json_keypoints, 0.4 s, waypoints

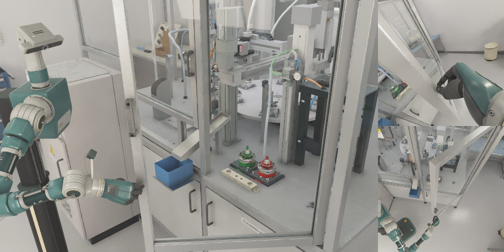R 502 -336 337, 40 76 -50, 89 -46 2, 0, tips 14 43 123, 17 54 126, 7 44 65, -10 41 58, -21 41 53. Base. Camera 786 -1323 1034, -9 90 -43, 100 8 -5
{"arm": {"points": [453.3, -427.4, 396.8, 492.8, -331.0, 336.3, 510.6, -340.1, 336.7], "thumb": [13.9, 42.9, 123.4], "index": [16.6, 54.3, 125.5], "middle": [6.6, 44.2, 65.4], "ring": [-9.8, 41.4, 58.4], "little": [-21.4, 40.9, 52.9]}, "base": [0.0, 0.0, 0.000]}

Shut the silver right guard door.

{"arm": {"points": [449.9, -319.4, 396.3, 488.9, -222.7, 336.0, 506.9, -231.8, 336.4], "thumb": [15.0, 44.8, 122.9], "index": [16.9, 51.2, 124.6], "middle": [6.6, 43.8, 67.1], "ring": [-9.8, 41.5, 59.8], "little": [-21.4, 40.7, 54.7]}, "base": [0.1, 0.0, 0.000]}
